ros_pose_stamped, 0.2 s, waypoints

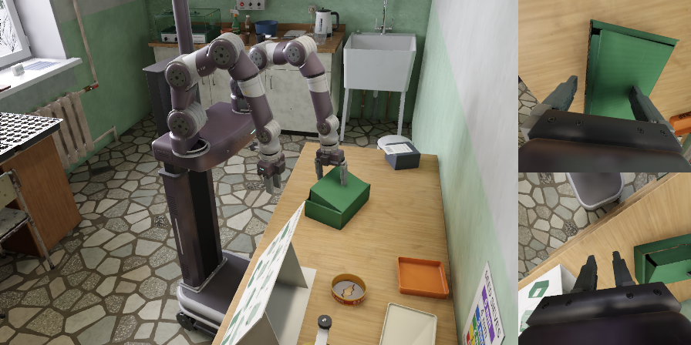R 332 -107 171, 1 9 -100, 17 98 9, 30. L 460 127 105, 13 -2 -99, 98 -16 13, 94. Base. Camera 891 -1124 947, -44 73 -52, 87 49 -5
right_pose: {position: {x: 0.3320, y: -0.1066, z: 0.1714}, orientation: {x: 0.087, y: 0.995, z: 0.043, w: 0.001}}
right_gripper: {position: 0.0303}
left_pose: {position: {x: 0.4603, y: 0.1270, z: 0.1050}, orientation: {x: 0.762, y: 0.645, z: 0.042, w: 0.048}}
left_gripper: {position: 0.0940}
base: {forward: 0.0000, left: 0.0000, turn_left: 0.000}

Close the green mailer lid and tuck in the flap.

right_pose: {position: {x: 0.3324, y: -0.1068, z: 0.1712}, orientation: {x: 0.088, y: 0.995, z: 0.041, w: 0.002}}
left_pose: {position: {x: 0.4558, y: 0.1285, z: 0.0884}, orientation: {x: 0.759, y: 0.651, z: 0.003, w: 0.004}}
left_gripper: {position: 0.0939}
base: {forward: 0.0002, left: 0.0002, turn_left: -0.001}
